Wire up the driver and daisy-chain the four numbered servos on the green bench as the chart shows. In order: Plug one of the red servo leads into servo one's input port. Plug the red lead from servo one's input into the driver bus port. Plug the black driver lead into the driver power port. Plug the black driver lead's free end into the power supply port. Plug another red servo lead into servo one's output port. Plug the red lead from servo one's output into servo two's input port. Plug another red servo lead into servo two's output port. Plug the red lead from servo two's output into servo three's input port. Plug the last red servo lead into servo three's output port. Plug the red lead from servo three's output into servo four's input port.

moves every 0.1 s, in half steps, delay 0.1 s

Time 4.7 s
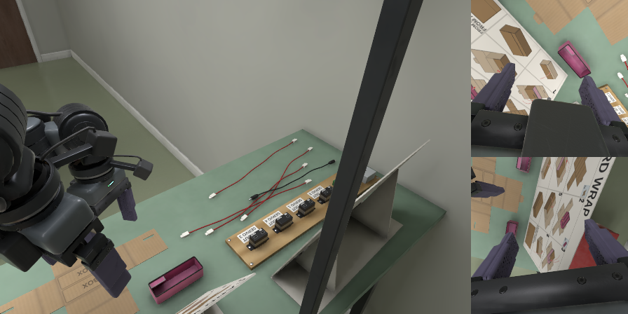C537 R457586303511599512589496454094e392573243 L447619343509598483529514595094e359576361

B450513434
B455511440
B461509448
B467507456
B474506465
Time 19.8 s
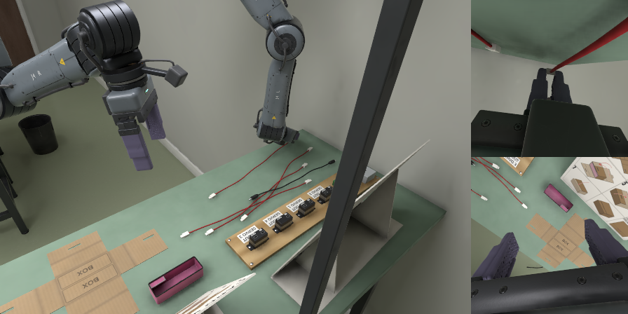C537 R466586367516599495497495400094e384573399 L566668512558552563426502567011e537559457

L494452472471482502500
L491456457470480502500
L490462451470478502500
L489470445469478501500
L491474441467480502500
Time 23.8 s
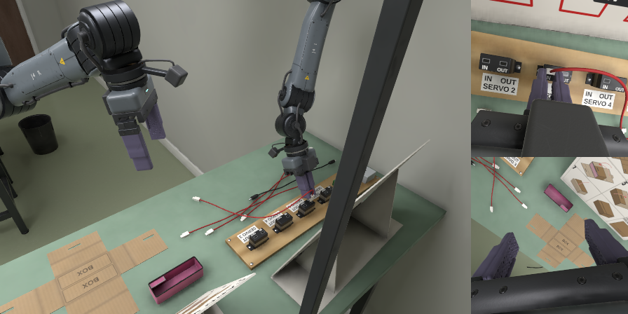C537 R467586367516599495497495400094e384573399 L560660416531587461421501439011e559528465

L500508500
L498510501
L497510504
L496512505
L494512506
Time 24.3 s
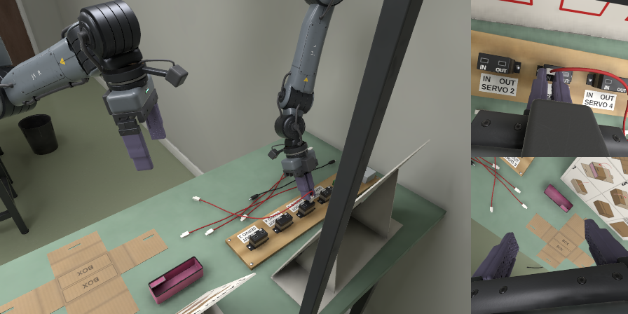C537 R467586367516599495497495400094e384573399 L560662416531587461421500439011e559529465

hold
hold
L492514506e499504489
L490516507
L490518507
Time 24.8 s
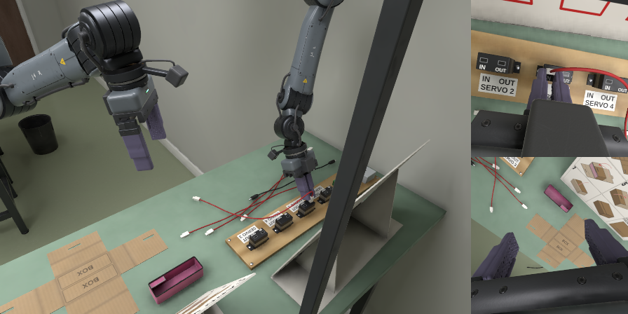C537 R467586366516599495497495400094e384573399 L560662416532586460421500439011e558530464

L491516509
hold
L490514507
L494510506
L496504502
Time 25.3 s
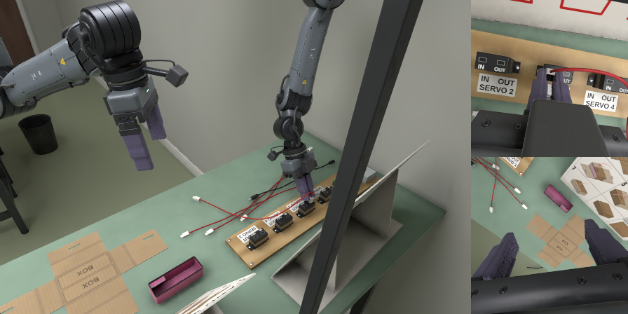C537 R467586366516599495497495400094e384573399 L560663416532586460421500438011e558531463

L500502500
L502500499
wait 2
L502500499500500500510
L502500499500500500505
hold
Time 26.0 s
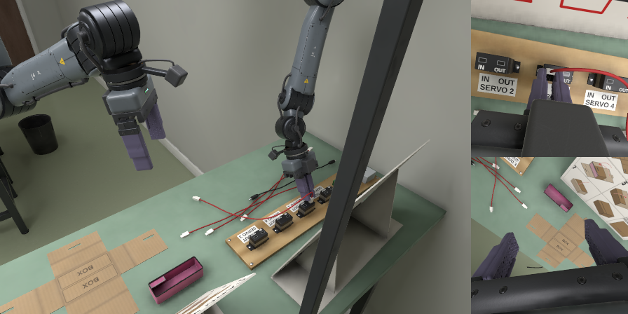C537 R466586367516599495497495400094e384573399 L560663416530587461421500439011e559530463

hold
hold
hold
L496498502
L494490506
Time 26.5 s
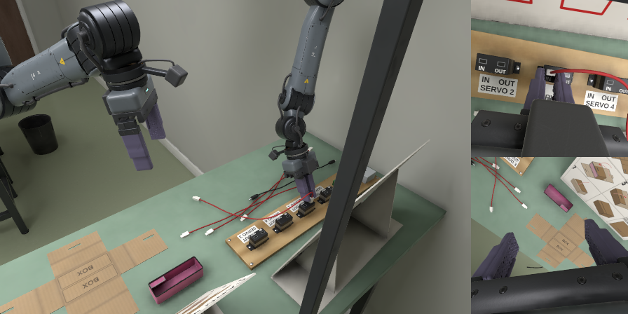C537 R467586367516599495497495400094e384573399 L561663416530587461421500439016e559530463

L490480512502500504500
L484472517507498510500
L474468518514494518500
L464470517517492523500
L457476516520492525500
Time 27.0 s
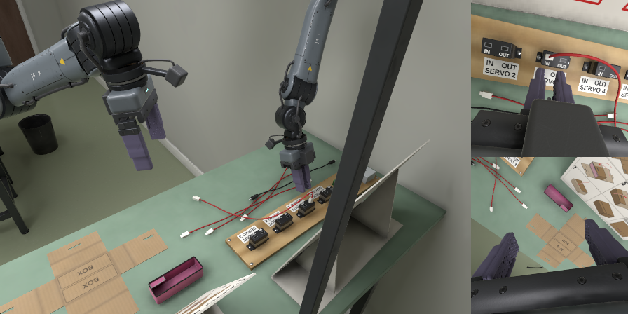C537 R467586367516599495497495400094e384573399 L555656420523592468423497436016e561523467

L450480513522490529500
L446484508522490529500
L444490505522490529500
L443496503522492529500
L441498500521492527500
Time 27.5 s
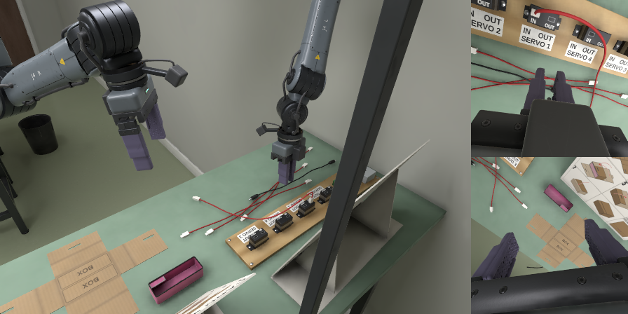C537 R467586367516599495497495400094e384573399 L541651423500599488430491429016e563518467

L441500500521490527500
L442502497522490529500e496518462
L443502499522492529500e494520458
L444502496521492527500
L444506498521490527500
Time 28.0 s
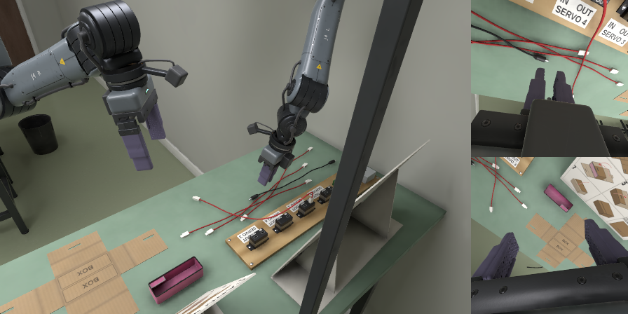C537 R467586367516599495497495400094e384573399 L525651422474596507439489422016e562522458

L444506496521490527500
L444508496521492527500
L444510496521492527500
L446510497519490528500
L446510497519490528500
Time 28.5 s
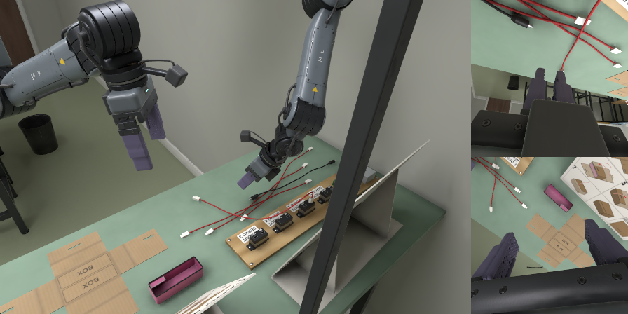C537 R467586367516599495497495400094e384573399 L510654421449583522449491414016e557532447

L448514496521492527500
L448516496521492527500
L450520499521492527500
L454524504521492527500
L462526502518492525500
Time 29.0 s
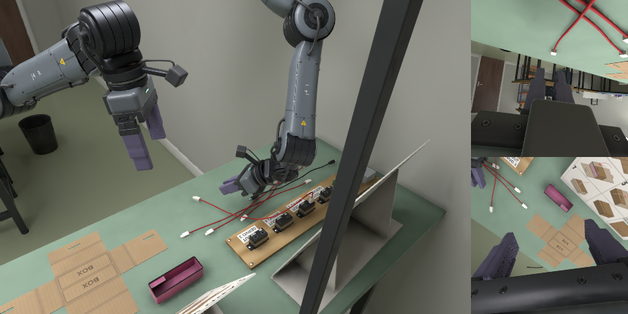C537 R467586367516599495497495400094e384573399 L496658421427561531458497409016e545545436

L472524503515494519500e430544453
L485518501508496511500e449530468
L496510500
L499506503
L500502500500500500500
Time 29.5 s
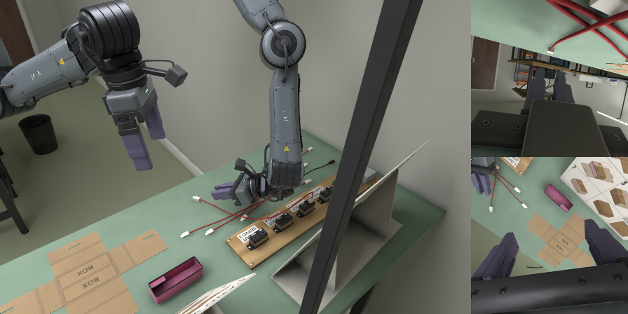C537 R466586367516599495497495400094e384573399 L491663422419549533462500407016e530555426

hold
L500500500
hold
L495504503500500500506
L485508506
L475510509
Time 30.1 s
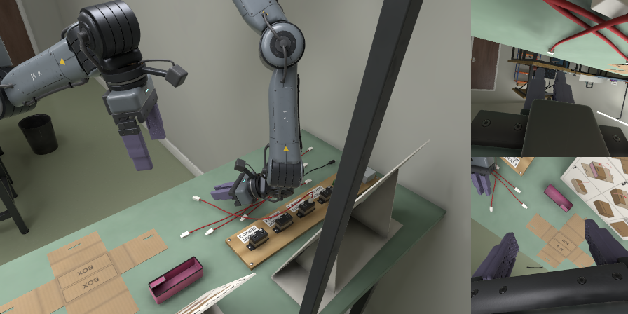C537 R467586367516599495497495400094e384573399 L490663422419548533462500407016e529556426

L469512514
L465512516
L465512514
L465516514
L466518513500502500500
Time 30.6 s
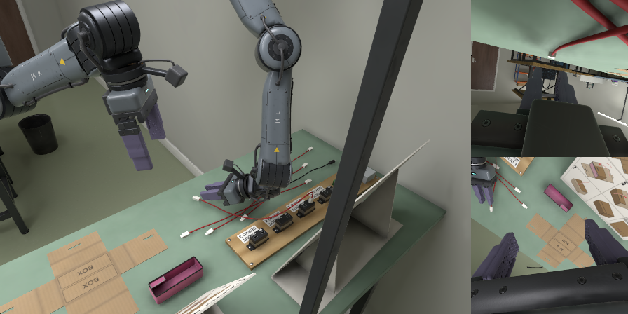C537 R467586367516599495497495400094e384573399 L482666425419548533462500407022e528558429

L473522510
L484526504
L495522503
L499514503
hold
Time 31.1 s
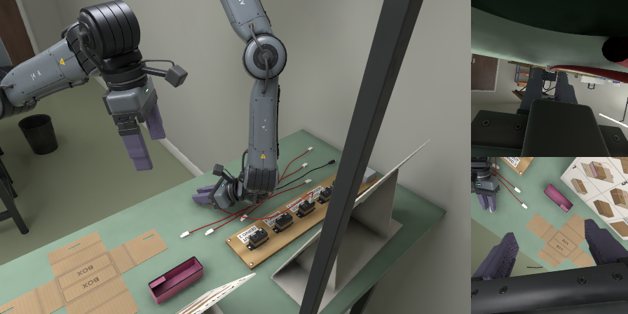C537 R466586367516599495497495400094e384573399 L476672427419548534461500408022e520563428

hold
hold
L500500500500500500478
hold
hold
hold
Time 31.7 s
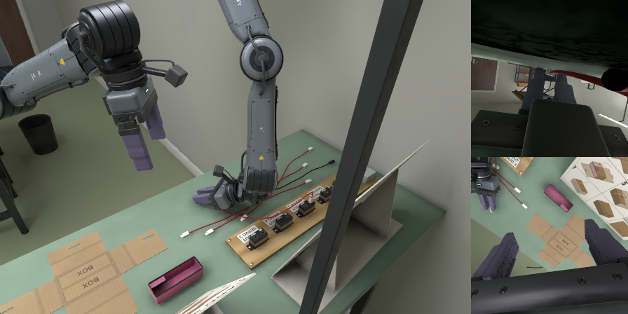C537 R467586367516599495497495400094e384573399 L476673428419548534461500408013e519564428

hold
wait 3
L500492500
L500480500499500498500
L506470503496502493500
L516460505491504487500
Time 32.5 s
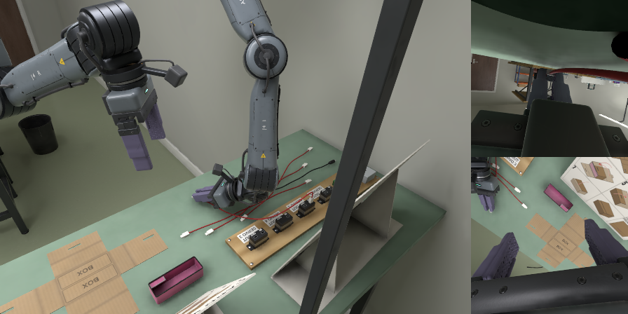C537 R466586367516599495497495400094e384573399 L476670427420550534461500408011e527560431

L533452507485508481500
L553448510481508476500e598426561
L570450513477508474500
L580458519479508473500
L587468519480508475500
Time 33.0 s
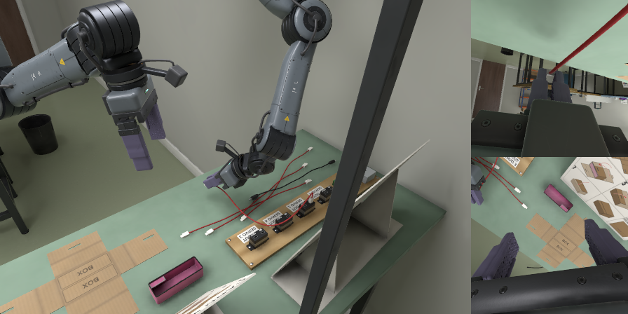C537 R467586367516599495497495400094e384573399 L487658430433569529455494411011e548545445

L591474518480510475500
L593480517480510475500
L594484516480508475500
L596486515481508472500
L598488514481508472500
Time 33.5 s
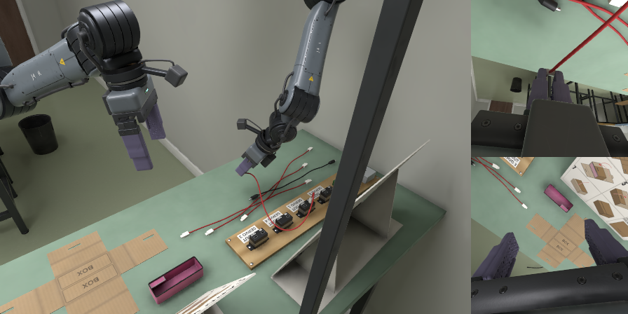C537 R467586367516599495497495400094e384573399 L512652435455587519446490417011e560528460

L597492512479510473500
L600494513479510473500
L599494511479508473500
L600494508479508473500
L600496508479508473500
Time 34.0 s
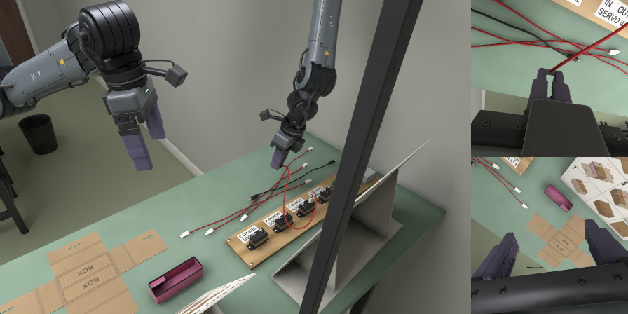C537 R467586367516599495497495400094e384573399 L540649438481598503436490424011e563515471

L601498508479508473500
L600500508479510473500
L599504507479510473500
L599508504479508473500
L598510502479508473500
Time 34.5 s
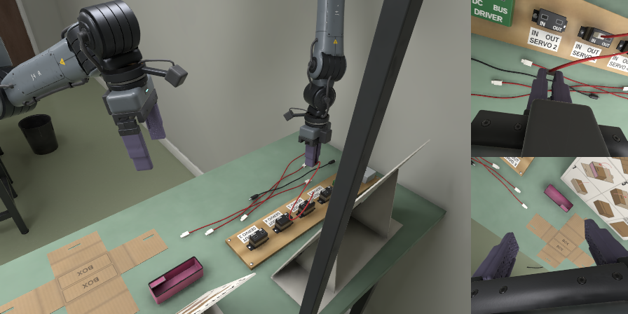C537 R467586367516599495497495400094e385573399 L570649440508598482427493432011e563509478

L596518501479508473500e496528488
L589528501479508473500
L568538496482508478500
L541546501487504484500
L519542497493502490500
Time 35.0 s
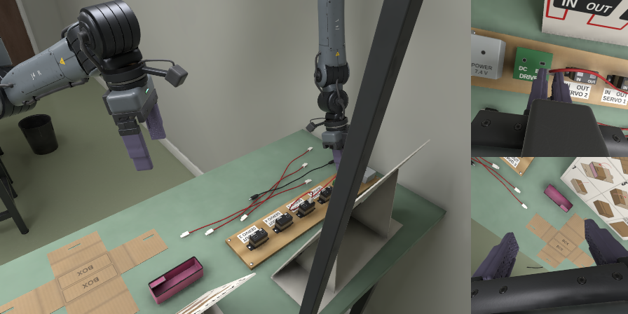C537 R467586367516599495497495400094e384573399 L592655440526590465421499438011e561518475

L504534498
L499522498
hold
hold
L500502500
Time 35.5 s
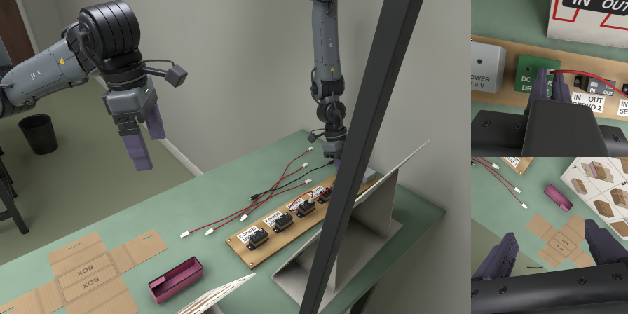C537 R466586367516599495497495400094e384573399 L594663440530588462421500439011e558528473

hold
hold
L498500501
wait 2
L498504501
L498506501
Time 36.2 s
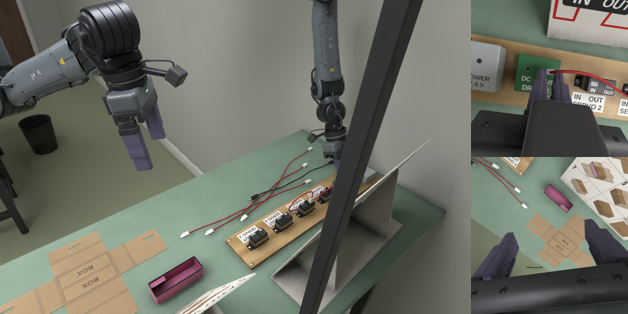C537 R467586367516599495497495400094e384573399 L594663440529588462421500439011e558528473

L498506501
L500506500
L500508500
L498508501
L496510502
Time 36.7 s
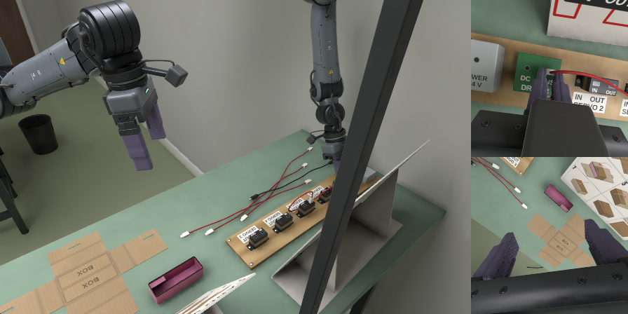C537 R467586367516599495497495400094e384573399 L594665440530587462421500439011e557530472

L495510503
L495512503
L492512502
hold
hold
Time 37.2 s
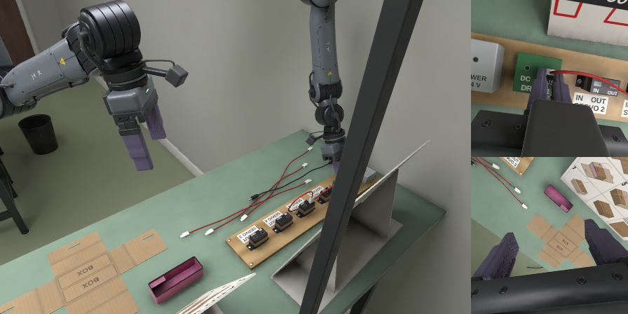C537 R467586367516599495497495400094e384573399 L594665440530587461421500439011e557531472

L490514503
L488516504
L488518504
L488518504
hold
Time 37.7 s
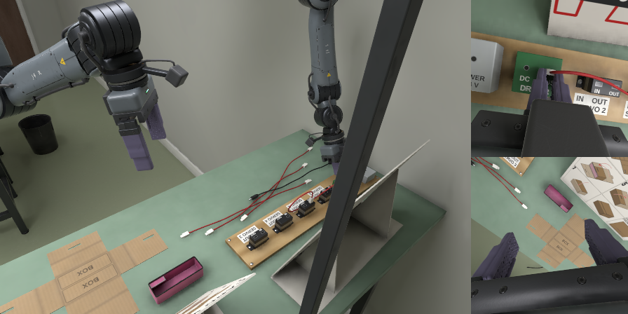C537 R467586367516599495497495400094e384573399 L594666440531587461421500439011e556532472

L491514505
L493510504
L496504502
L498502501
L500500500
hold
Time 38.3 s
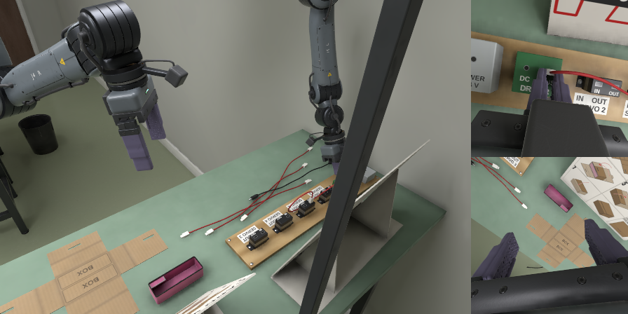C537 R467586367516599495497495400094e384573399 L594666440530587462421500439011e557532472

hold
L500500500500500500510
L500500500500500500505
hold
hold
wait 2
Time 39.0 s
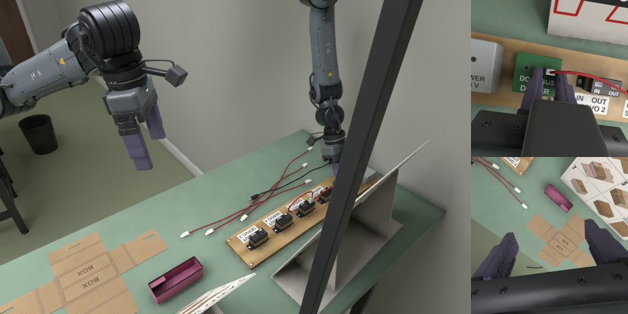C537 R467586367516599495497495400094e384573399 L594666440529588462421500439021e557531472

hold
hold
L499496503
L497490506
L496486509504502500500
L494484510511508499500
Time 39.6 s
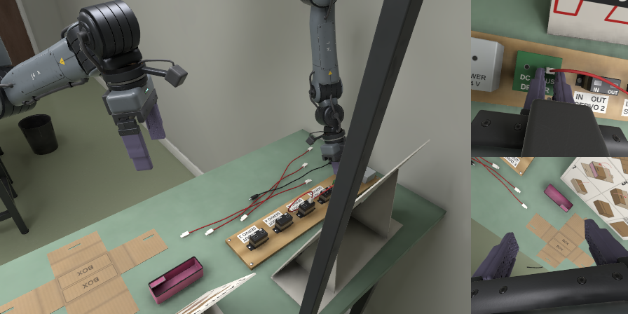C537 R467586367516599495497495400094e384573399 L594665441529588462421500439016e557530472

L494484510519514497500
L493486513525518496500
L491488514528520494500
L492488515529522496500
L491490516529522496500
